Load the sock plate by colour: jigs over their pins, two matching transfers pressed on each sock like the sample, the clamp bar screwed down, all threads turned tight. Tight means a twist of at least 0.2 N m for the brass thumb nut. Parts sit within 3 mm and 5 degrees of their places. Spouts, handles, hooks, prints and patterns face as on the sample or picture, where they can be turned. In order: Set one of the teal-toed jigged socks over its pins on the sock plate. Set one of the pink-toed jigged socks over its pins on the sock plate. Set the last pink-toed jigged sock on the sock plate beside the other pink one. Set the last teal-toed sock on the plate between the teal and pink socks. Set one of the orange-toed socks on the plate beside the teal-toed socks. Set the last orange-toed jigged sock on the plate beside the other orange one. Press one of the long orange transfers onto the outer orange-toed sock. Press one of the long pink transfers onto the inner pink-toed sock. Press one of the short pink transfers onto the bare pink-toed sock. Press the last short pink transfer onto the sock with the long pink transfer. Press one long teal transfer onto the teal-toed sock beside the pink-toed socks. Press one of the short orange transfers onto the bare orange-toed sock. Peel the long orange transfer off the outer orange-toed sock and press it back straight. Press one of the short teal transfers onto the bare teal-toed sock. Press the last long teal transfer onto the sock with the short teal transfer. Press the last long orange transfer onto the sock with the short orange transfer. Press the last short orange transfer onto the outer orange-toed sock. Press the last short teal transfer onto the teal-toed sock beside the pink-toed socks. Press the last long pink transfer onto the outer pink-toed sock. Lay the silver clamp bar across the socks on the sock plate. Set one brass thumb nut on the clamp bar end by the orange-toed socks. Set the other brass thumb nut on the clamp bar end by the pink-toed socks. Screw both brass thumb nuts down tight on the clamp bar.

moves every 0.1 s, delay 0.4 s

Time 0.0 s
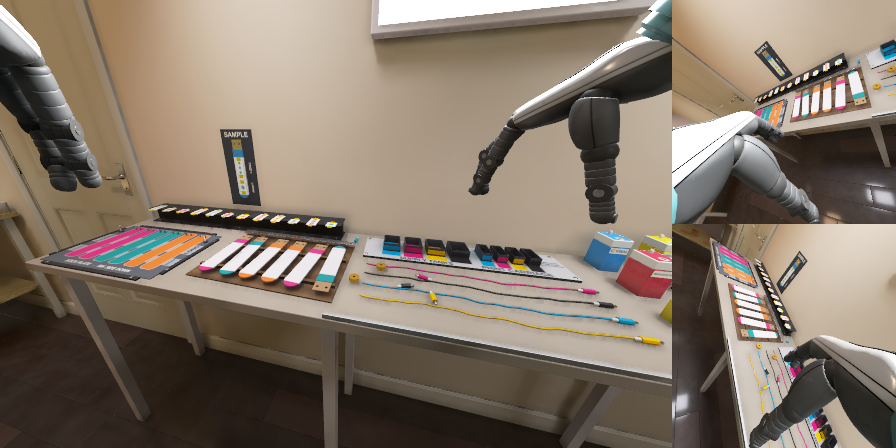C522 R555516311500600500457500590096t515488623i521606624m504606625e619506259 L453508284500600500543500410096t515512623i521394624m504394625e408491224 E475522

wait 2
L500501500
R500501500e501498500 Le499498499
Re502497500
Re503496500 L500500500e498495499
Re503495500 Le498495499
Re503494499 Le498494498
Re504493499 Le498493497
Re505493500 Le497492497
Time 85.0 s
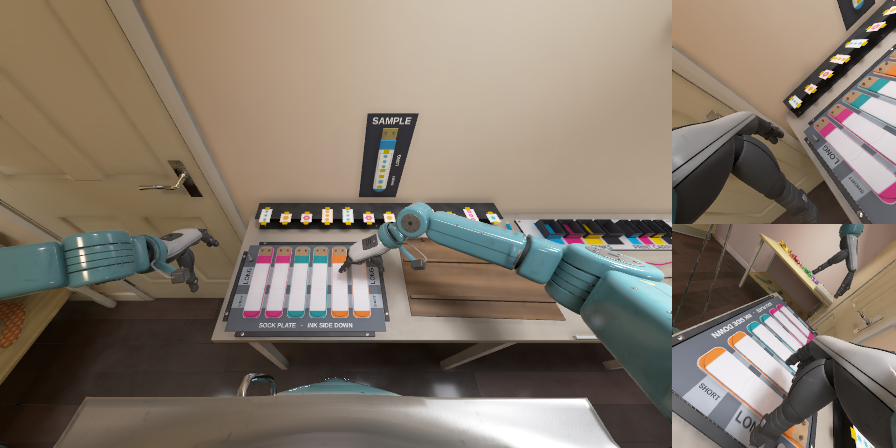C550 R517641326500600500400500499070t515488623i515602625m506544576e596576286 L422616317500600500500500400096t515512623i521394624m504394625e367540251 E500550

Lt559431479i504471482m500471491
Lt539411459i505469476m500462482
Lt500419455m500470481
Lt482448468
Lt482477487i500497496
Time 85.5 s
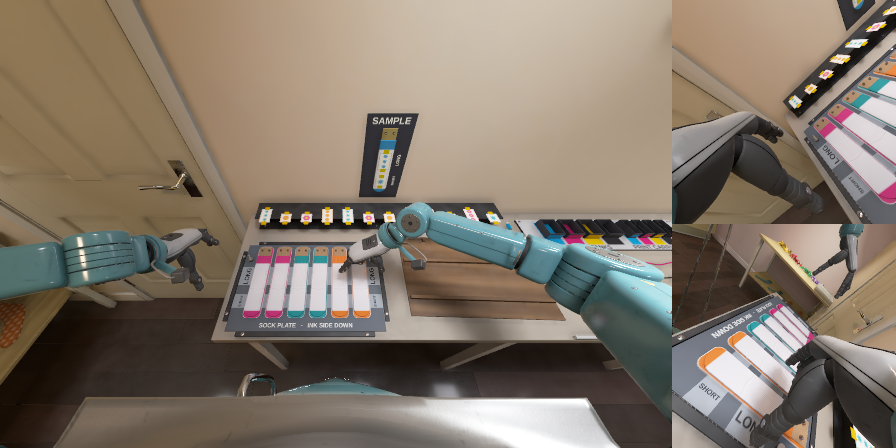C550 R517641326500600500400500499070t515488623i515602625m506543575e596576286 L422616317500600500500500400094t548493624i522383619m504384624e367540251 E500550

Lt493496499i497507507m500506505
Lt494511508i491536523m499543522
Lt488526512i492569525m500589508
Lt476539508i495579514m502595470
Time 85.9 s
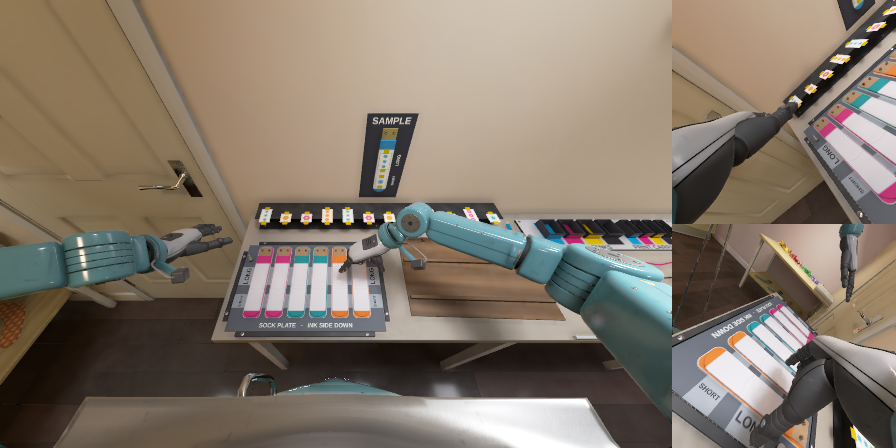C550 R517641326500600500400500499070t515488623i515602625m506543575e596576286 L422616317500600500500500400036t569406579i526361602m504350606e367540251 E500550

Lt467545498i498553502m503563450
Lt476532493
Lt484518494
Lt493506497i500503499m500501495
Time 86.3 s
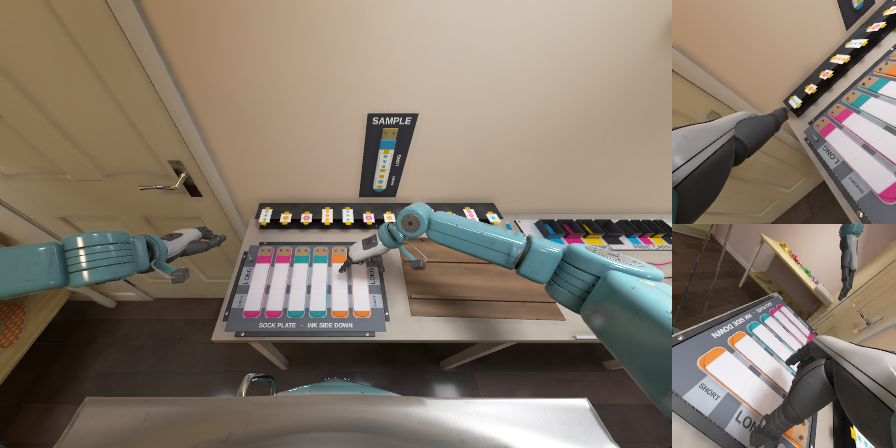C550 R517641326500600500400500499070t515488623i515602625m506543575e596576286 L422616317500600500500500400000t552416587i517409628m503415624e367540251 E500550

Lt498502498
Lt499501498
hold
R501500500t500506501i500498500
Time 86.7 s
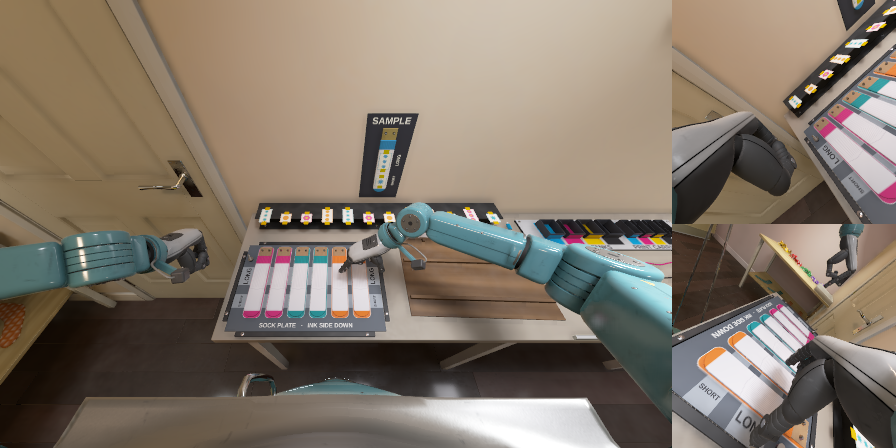C550 R517641326500600500400500499070t515488623i515602625m506543575e596576286 L422616317500600500500500400000t526454584i517449626m506456576e367540251 E500550

R507494501502500502500t500512501i500492500 Lt499500499
R515487503504500504500t500515501i500489500
R526478506507500507500t500513500
R533472507509500509500t500512500i500491499
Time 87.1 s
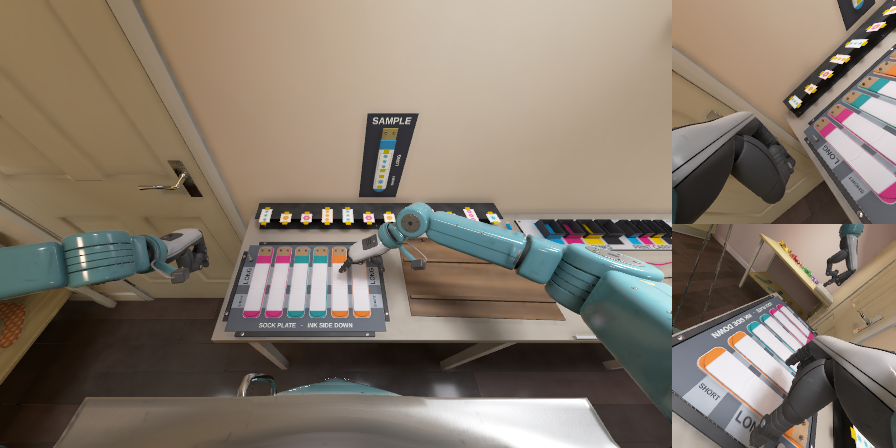C550 R517641326500600500400500499069t515488623i515602625m506543575e596576286 L422616317500600500500500400000t522456581i517453624m506457574e367540251 E500550

R530474506509500508500t500513500i500488500e531486480
R522481504506500506500t500513500i500487500
R511490503503500503500t500511500i500487500
Rt500509500i500488500
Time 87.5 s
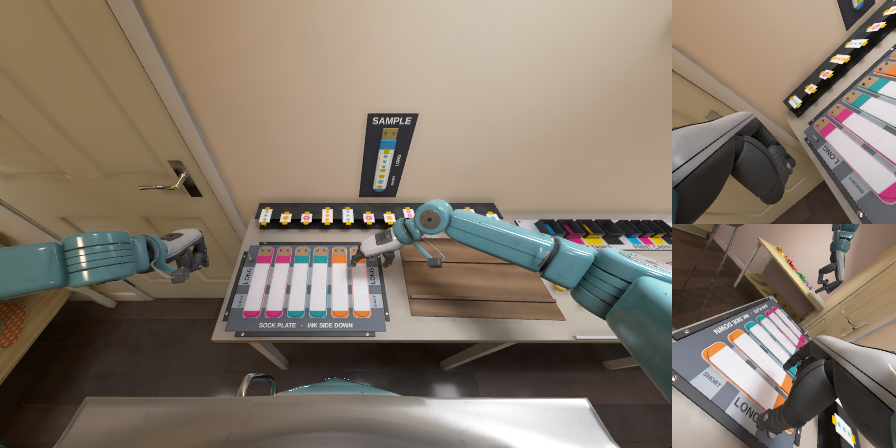C550 R527632329491599509400491499045t515506624i515589625m506543575e606573280 L422616317500600500500500400000t521456580i517453624m506457574e367540251 E500550

Rt500508500i500488500
Rt500509500i500496500
Rt500503500i500495500
Rt500503500
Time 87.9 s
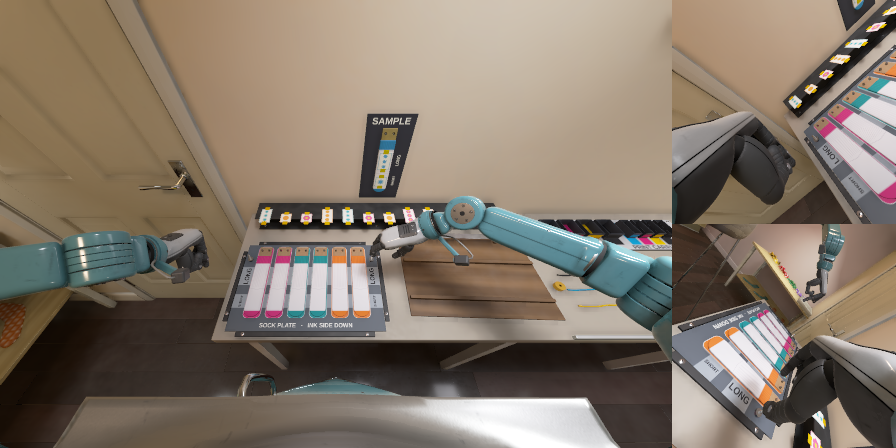C550 R532627330486598515401486498025t515519624i515575625m506543575e612570276 L422616317500600500500500400000t521456580i517453624m506457574e367540251 E500550

Ri500498500
R498500500500500501500i500499500
R494499501501502504500t500502499i500498499
R489499503502504508500t500506499i500494499m500500498
